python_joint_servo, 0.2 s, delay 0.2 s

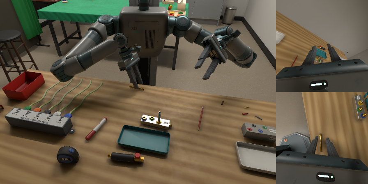R joints 72 28 -64 142 -105 97 46, 423 -18 838, 21 36 -91, 87 -50 0, 36. L joints 48 61 -20 135 -119 59 81, 612 248 1051, 82 -51 -27, -16 -65 74, 50. Torso joints 531. Camera 1223 17 1435, -77 -4 -63, -4 100 0
right.servo_j([1.263, 0.482, -1.119, 2.475, -1.839, 1.686, 0.806])
right.gripper.move(0.036)
left.servo_j([0.833, 1.072, -0.352, 2.357, -2.073, 1.030, 1.413])
left.gripper.move(0.050)
torso.move(0.531)

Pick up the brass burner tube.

right.servo_j([1.209, 0.483, -1.160, 2.484, -1.919, 1.675, 0.797])
left.servo_j([0.832, 1.072, -0.352, 2.356, -2.072, 1.029, 1.412])
